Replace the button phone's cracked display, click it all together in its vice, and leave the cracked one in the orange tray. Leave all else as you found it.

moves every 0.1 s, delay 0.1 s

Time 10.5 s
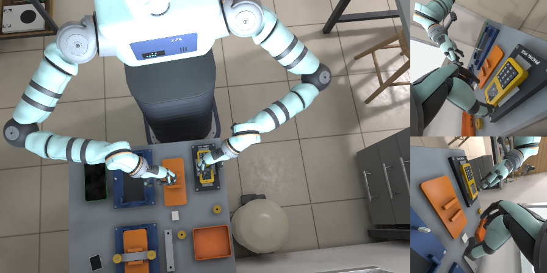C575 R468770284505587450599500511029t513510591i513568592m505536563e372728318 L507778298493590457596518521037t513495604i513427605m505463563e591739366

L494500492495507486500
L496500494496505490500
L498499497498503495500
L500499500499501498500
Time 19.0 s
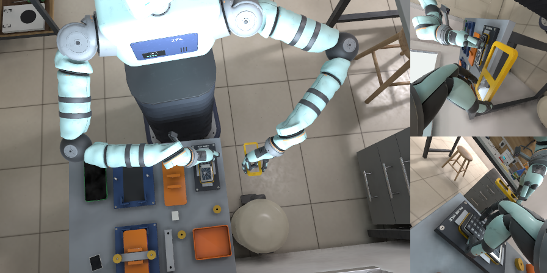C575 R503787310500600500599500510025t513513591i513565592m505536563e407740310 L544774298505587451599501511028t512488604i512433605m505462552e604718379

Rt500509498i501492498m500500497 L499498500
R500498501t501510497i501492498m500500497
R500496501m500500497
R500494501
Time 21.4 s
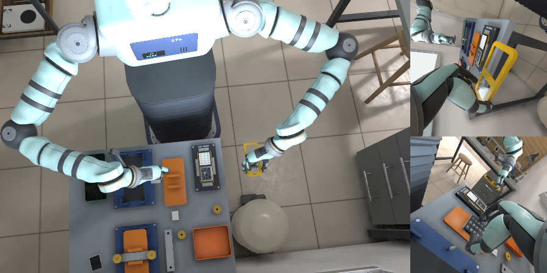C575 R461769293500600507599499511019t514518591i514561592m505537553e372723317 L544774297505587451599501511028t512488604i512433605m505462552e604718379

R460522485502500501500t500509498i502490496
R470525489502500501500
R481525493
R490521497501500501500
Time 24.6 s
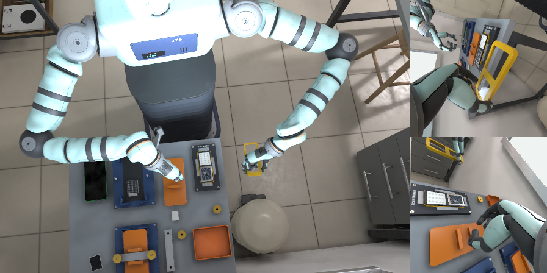C575 R480770296502600506572503430005t514526591i515550591m505536562e388728309 L544774297505587451599501511028t513488604i513432605m505462552e604718379

R541510513498525501500t501504498i501494498m500500498
R536513512498524501500t500499500i500500501m500500501
R527517509499524501500t500503499i500498499m500501500
R517518506499523501500t500500501i500503501m500500501
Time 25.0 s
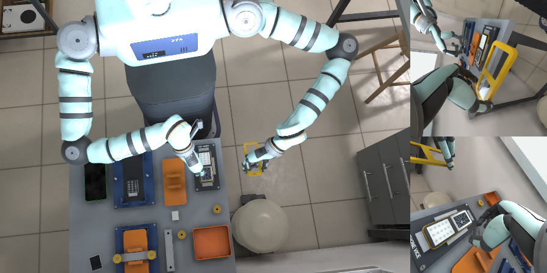C575 R498774300501600502541502409000t515529590i516547591m506536561e414734306 L545774297505587451599501511028t513488604i513432605m505462552e604718379

R508515504498520501500
R503510503499515501500
R500504502
hold
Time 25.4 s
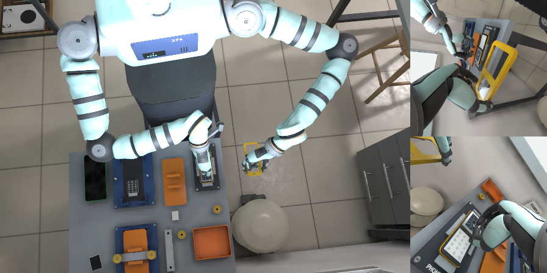C575 R504782302499600501511501401001t515529590i516550591m506536562e428739310 L544774298505587451599501511028t513488604i513432605m505462552e604718379

hold
R498504500499501499500
R498509500
R499509500
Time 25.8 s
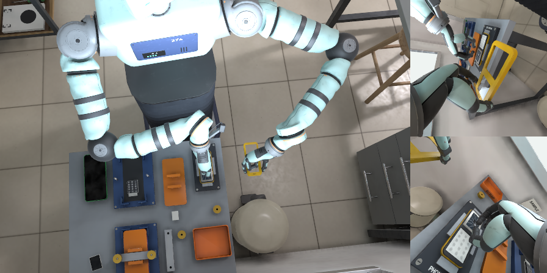C575 R504783302500600500511500401001t515529590i516550591m506536562e428740311 L544774297505587451599501511028t513488604i513432605m505462552e604718379

R499508501
R499506501
R499503501
R498501501
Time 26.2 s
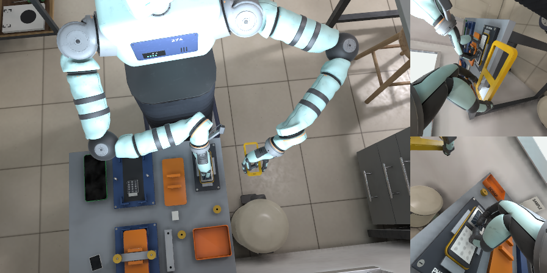C575 R504787302500600500510500401001t515529590i516550591m506536562e427742312 L544774297505587451599501511028t513488604i513432605m505462552e604718379

R498500501
Ri499500500
Rt500503500i500498500
Rt500505500i500496500
hold
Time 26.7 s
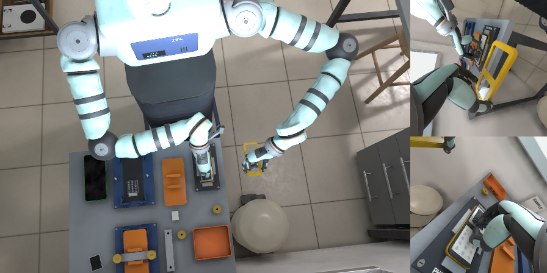C575 R504787302500600500510500401001t515530590i515549591m506536562e427742312 L544774298505587451599501511028t513488604i513432605m505462552e604718379

Rt500504500i500496500
Rt500499500i500500501
Rt501505496i501494496m500500499
R499500500t502512492i503488492m500500497
Rt503517488i504484488
Ri504485489m500500497
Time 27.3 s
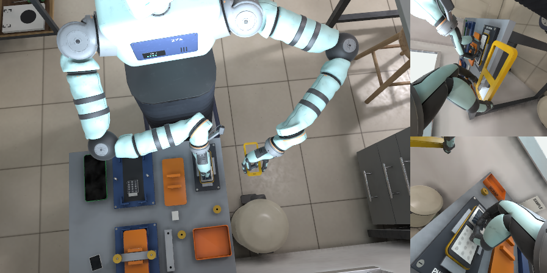C575 R504788302500600500510500401000t515532590i516546591m506536560e427742312 L544774297505587451599501511028t513488604i513432605m505462552e603718379

R500499501t503518488i504484489m500500497
R499498501
R499497501m500500497
hold
R499496501
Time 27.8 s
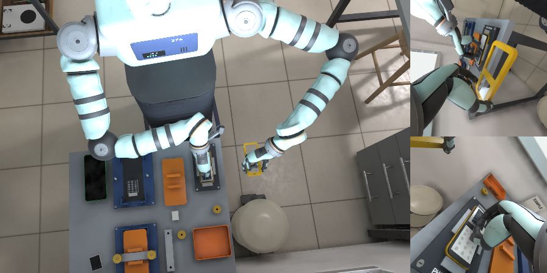C575 R504787302500600500510500401000t515533590i516546592m506536557e427742312 L544774297505587451599501511028t513488604i513432605m505462552e603718379

Ri504484488m500500498
R499495501
R499494501
R499495501m500501499
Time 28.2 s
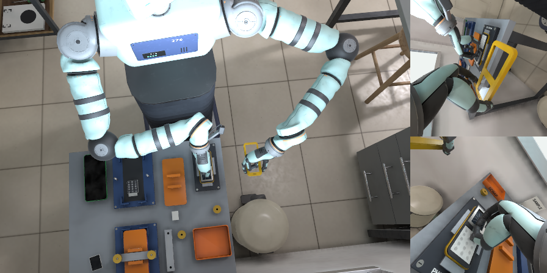C575 R504786302500600500510500401000t515533591i516546592m506536554e427742312 L544774297505587451599501511028t513488604i513432605m505462552e604718379

R499496501
R499495500
R499494500
R499491501
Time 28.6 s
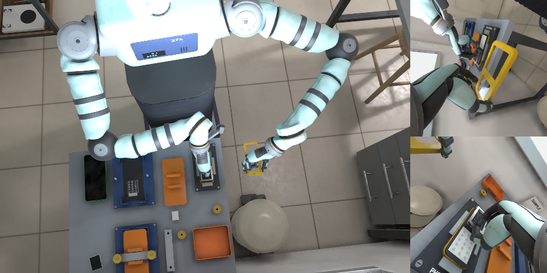C575 R504785302500600500510500401000t515533591i516546592m506537553e427741311 L544774297505587451599501511028t513488604i513432605m505462552e604718379

R499490502
R499493501
hold
hold
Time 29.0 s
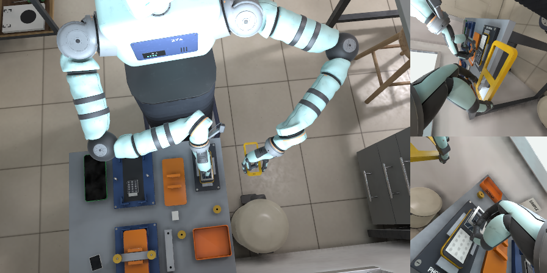C575 R504782302500600500510500401000t515533591i516546592m506537553e427740311 L544774298505587451599501511028t513488604i513432605m505462552e604718379

hold
R497495492
R494492480
R491494469e488488492
R489498461e487488492
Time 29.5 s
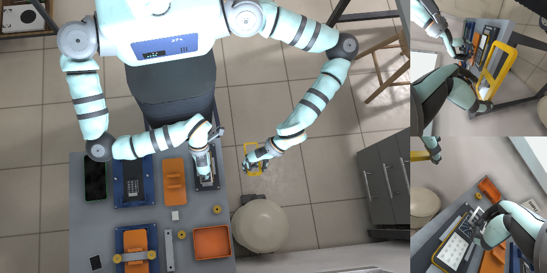C575 R503781297500600500510500401000t515533591i516546592m506537553e426739310 L545774298505587451599501511028t513488604i513432605m505462552e604718379

R488502455e487491494
R487508455e489494496
R489513463
R492517473
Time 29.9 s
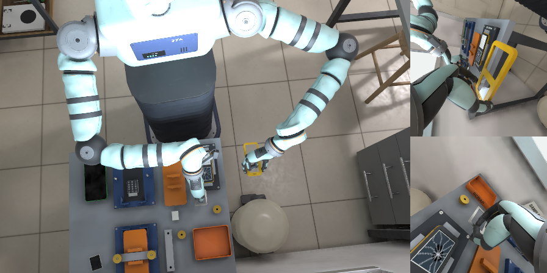C575 R498783278500600500510500401000t515533591i516546592m506537553e420735307 L544774297505587451599501511028t513488604i513432605m505462552e604718379

R495516484
R497514494
R498510499
R499506501
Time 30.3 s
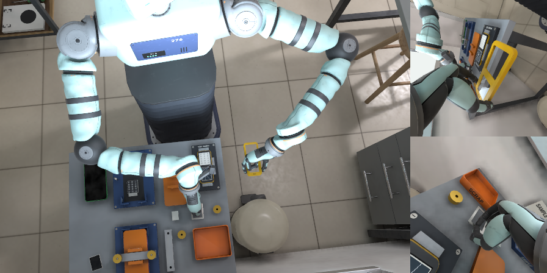C575 R496790270500600500510500401000t515533591i516546592m506537553e420736308 L544774297505587451599501511028t513488604i513432605m505462552e604718379

R499503501
R499501501t502514491i503487491
R499500501t501505497i501495497
R499500501t500499500i500501500
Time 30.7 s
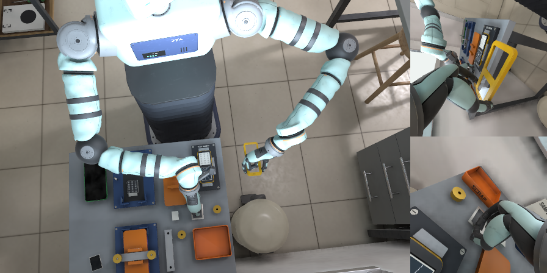C575 R496793270500600500510500401000t515533591i516546592m506537553e420737308 L544774297505587451599501511028t513488604i513432605m505462552e604718379

Rt500498500
Rt500498500i500503500
Rt500496500i499505500m500500502
Rt500494500i499506500m500500505
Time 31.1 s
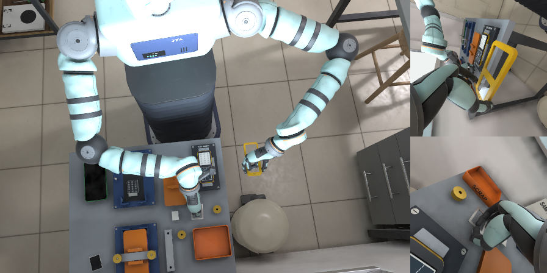C575 R496793270500600500510500401000t515531591i516547592m506537553e420738308 L544774297505587451599501511028t513488604i513432605m505462552e604718379

Ri499505500
Rm500500505
R499496501m500500504
R499491502m500499504
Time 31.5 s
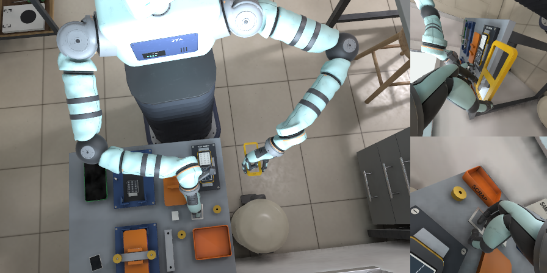C575 R496793270500600500510500401007t515526591i515553592m506537558e420738308 L544774297505587451599501511028t513488604i513432605m505462552e604718379

R499484506t500501500i500499500 Lt503478495
R501479513t500501500
R503477523e500494497
R504478534e502496498
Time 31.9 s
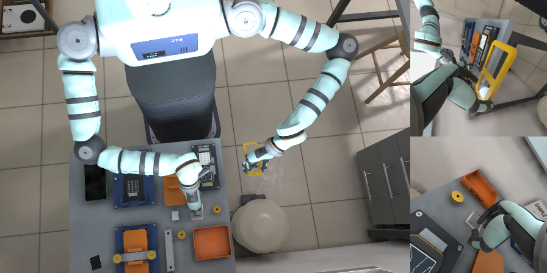C575 R496787273500600500510500401006t515526591i515553592m506536562e419736308 L544774297505587451599501511028t514488604i513432605m505462552e604718379

R505481543e505501501
R505486547e509505503
R506491549e512507505
R506495550e516509507
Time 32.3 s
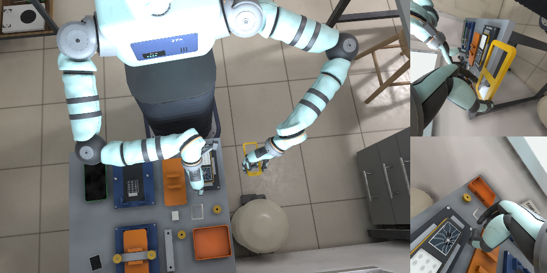C575 R499779290501600499510499401006t515526591i515553592m506536562e421736308 L544774298505587451599501511028t514488604i513432605m505462552e604718379

R506498548e517509508
R505502541e516509508
R504505532e514509507
R502507522
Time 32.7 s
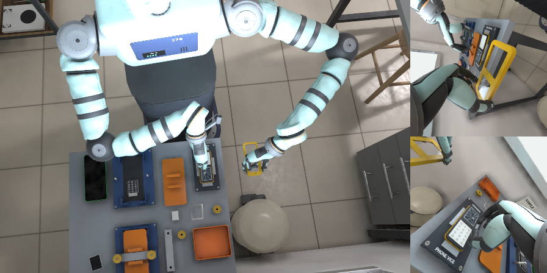C575 R502779310501600499510499401006t515526591i515553592m506536562e427740311 L544774298505587451599501511028t514488604i513432605m505462552e603718379

R500507513
hold
hold
hold
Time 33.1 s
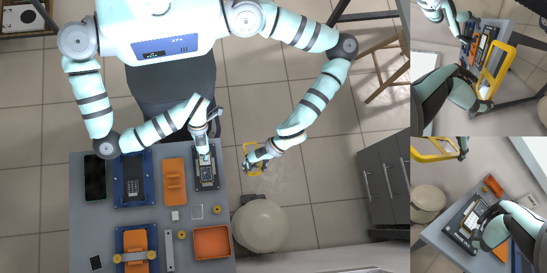C575 R502782316500600500510500401006t515526591i515553592m506536562e430743313 L544774297505587451599501511028t514488604i513432605m505462552e603718379

R499503501 Lt500478495
R500508501
R499509501
R499508501
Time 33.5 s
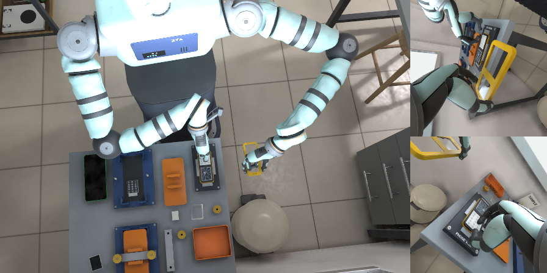C575 R503784316500600500510500401006t515526591i515553592m506536562e430744313 L544774297505587451599501511028t514488604i513432605m505462552e604718379

R499506501
R499503501
R499501501
R499500501
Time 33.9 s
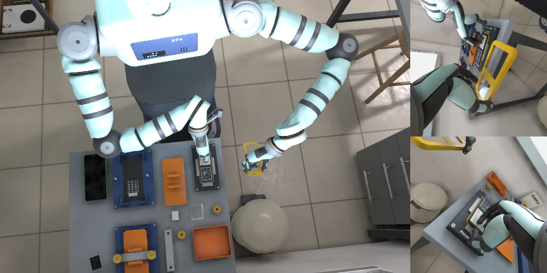C575 R503788316500600500510500401006t515526591i515553592m506536562e430745314 L544774297505587451599501511028t513488604i513432605m505462552e604718379

hold
Rt499501500i500497500
Rt500504500i501495500
hold
Ri500495500
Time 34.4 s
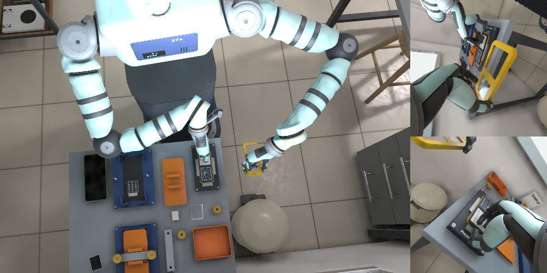C575 R503788316500600500510500401004t514527591i515550592m506536562e430745314 L544774297505587451599501511028t513488604i513432605m505462552e604718379

Rt500503499i500495500
Rt500503500
Rt500503500i500501500
Rt500504500i500501500
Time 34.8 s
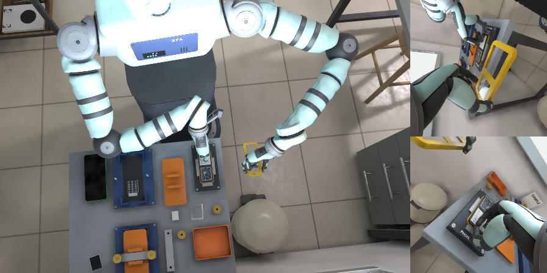C575 R503788316500600500510500401000t515531590i515546592m506536562e430745314 L544774297505587451599501511028t513488604i513432605m505462552e604718379

Rt500504500
R499498501t500500499i500499500
R499496500t502511492i503487492m500500499
R499495500t504521482i506478482m500500497
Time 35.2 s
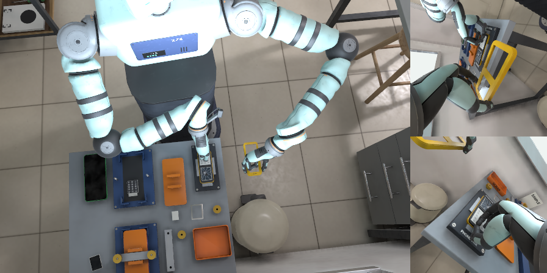C575 R503788316500600500510500401000t515534591i515547592m506536562e430745314 L544774298505587451599501511028t513488604i513432605m505462552e604718379

R499494501t506528473i508474472
R499493501m500500497
R499492501t506529471i508473470m500500497
R499491501t506529471
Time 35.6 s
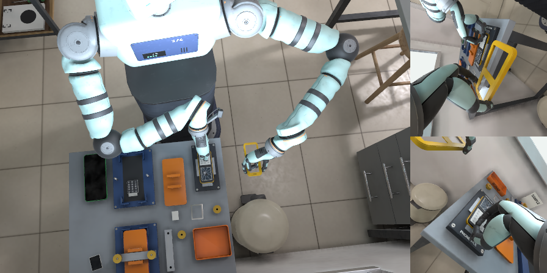C575 R503787316500600500510500401000t515534591i515547593m506536559e430745314 L545774297505587451599501511028t513488604i513432605m505462552e604718379

R499490500i508472469m500500497
R498493500t506529469i508471468
hold
Rt507529470m500500498
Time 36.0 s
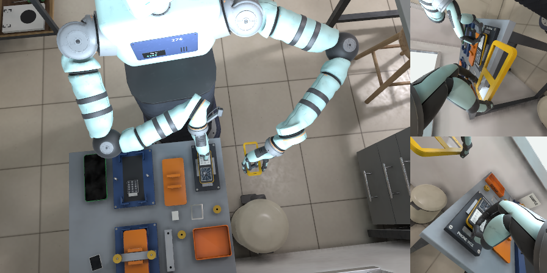C575 R502785316500600500510500401000t515535591i515548593m506536556e430744314 L544774298505587451599501511028t513488604i513432605m505462552e604718379

hold
hold
R499502501m500501499
R499504502
R499503501
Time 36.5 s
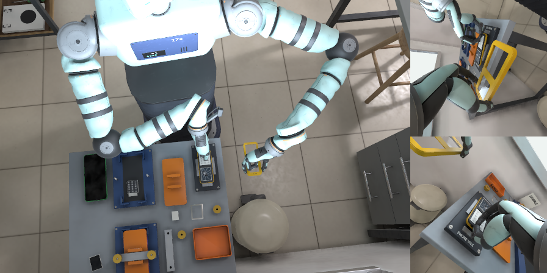C575 R502785316500600500510500401000t515535591i516548593m506537554e430744314 L544774298505587451599501511028t513488604i513432605m505462552e603718379

R499502501t505524479i506474477
R499501501t501510494i502489494
Rt500499500i500501500
R498500501i500502500
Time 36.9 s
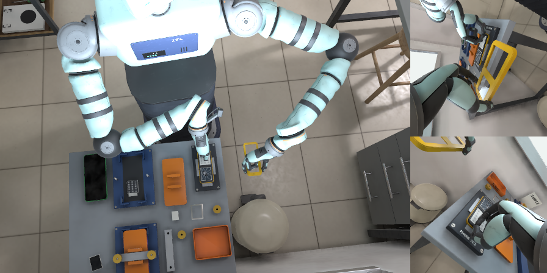C575 R503787316500600500510500401000t515534592i516547593m506537553e430745314 L544774297505587451599501511028t513488604i513432605m505462552e603718379

Rt500498499i500503500
R499498501t500497500i500504500
Rt500493500i499507500m500499502
Rt500492500i499508499m500499505
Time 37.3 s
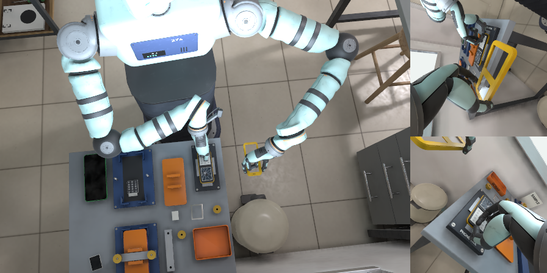C575 R502787316500600500510500401000t515533591i516549593m506537553e429745314 L544774297505587451599501511028t513488604i513432605m505462552e604718379

Rt500495499i499504499m500499506
Ri500501499m499500505
R499497501500500502500i500497499m499500504
R499496501499497504500
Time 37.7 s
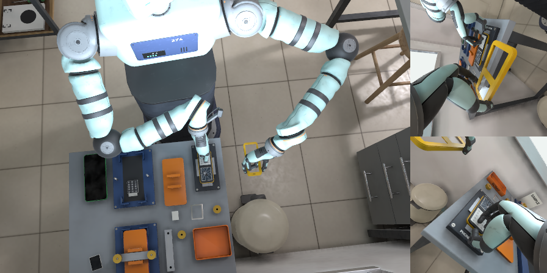C575 R502787316500600500510500401007t515526591i515555592m505536560e430745314 L544774297505587451599501511028t513488604i513432605m505462552e604718379

R500494500497491507500i500498500m500500502
R501493500495485511500
R501493499495480514500
R501492497495477515500t499495500i499504500
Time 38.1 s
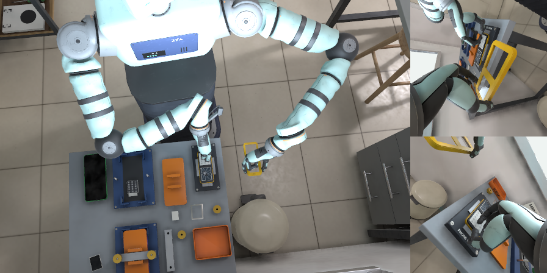C575 R503785316489599495523498403006t515526591i515553592m505536562e432742313 L544774297505587451599501511028t513488604i513432605m505462552e604718379

R500492496496476514500t499490500i499510499
R500493495497475513500t498485501i498515499
R501494494497475511500t498487501i499512500
R500495493498476509500t498492500
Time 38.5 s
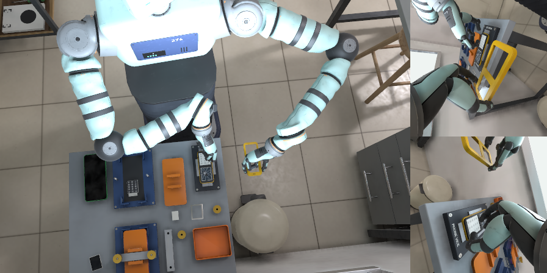C575 R503783313472594482557501418019t514517591i514562591m505536562e433736310 L544774297505587451599501511028t513488604i513432605m505462552e604718379

R499496493499476507500
R499496493499475504500e484485491
R499497493498475500500e480486491
R499498493498476498500t501500500
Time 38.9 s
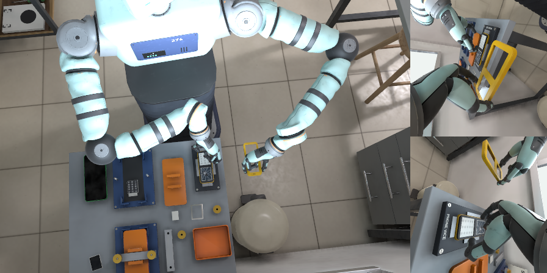C575 R503781310471590468583507444031t512509591i513569592m505536562e429729306 L544774297505587451599501511028t513488604i513432605m505462552e603718379

R499498493498476497500
R499498493498476497500
R498500494497476497500
R498500496496477498500
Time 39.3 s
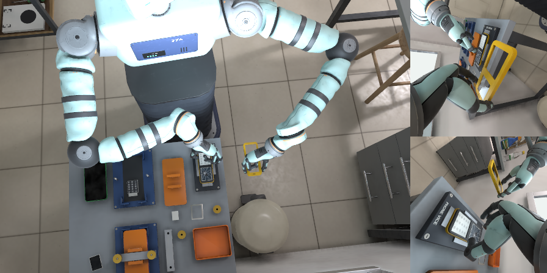C575 R504781306489590457598502478031t513509591i513569592m505536562e418725303 L544774297505587451599501511028t513488604i513432605m505462552e604718379

R498500498496480499500
R498500499497484500500
R499500500498491500500
hold
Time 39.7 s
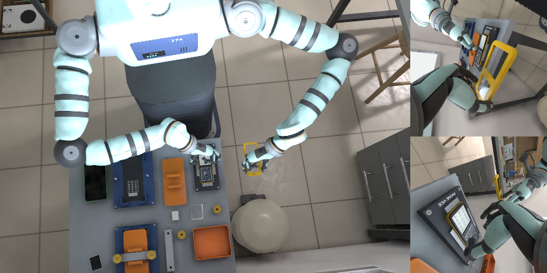C575 R504782304504587451600500509031t513509591i513569592m505536562e412721302 L544774297505587451599501511028t513488604i513432605m505462552e604718379

hold
R499503501
R499508501500501500500e502504501
R499509501
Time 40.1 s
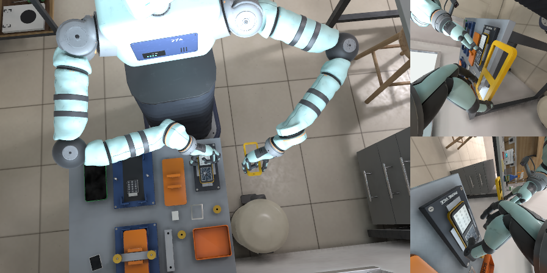C575 R504783304505587450599500511031t513509591i513569592m505536562e412722302 L544774298505587451599501511028t513488604i513432605m505462552e604718379

R499507501
R499505501
R499503501
R499502501
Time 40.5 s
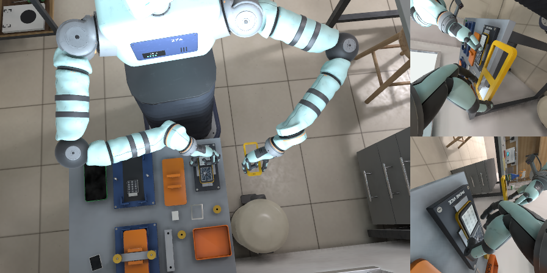C575 R504786304505587450599500510031t513509591i513569592m505536562e412723303 L544774297505587451599501511028t513488604i513432605m505462552e603718379

hold
hold
R499499501t500502500i500497500
Rt500508500i500495500
Rt501509500i500495500
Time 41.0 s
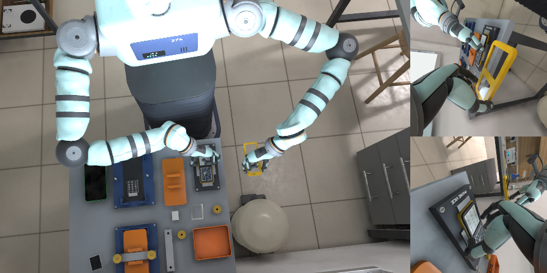C575 R504787304505587450599500510030t513510591i513568592m505536562e412724303 L544774297505587451599501511028t513488604i513432605m505462552e603718379

Rt500504500i500499500
Rt500504498i501494498
Rt501509497i502489496m500500498
Rt501513496i503485494m500500497
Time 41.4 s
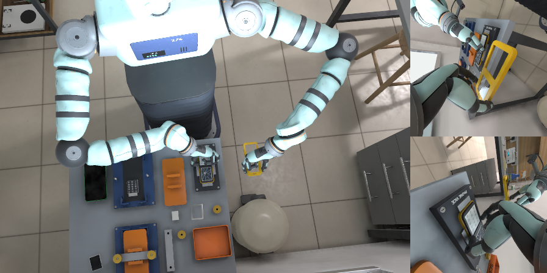C575 R504787304505587450599500510026t513513591i513567592m505536562e412724303 L544774298505587451599501511028t513488604i513432605m505462552e603718379

R499497501i502485495
R499495501t501514496m500500497
R499493500m500500497
R499492500
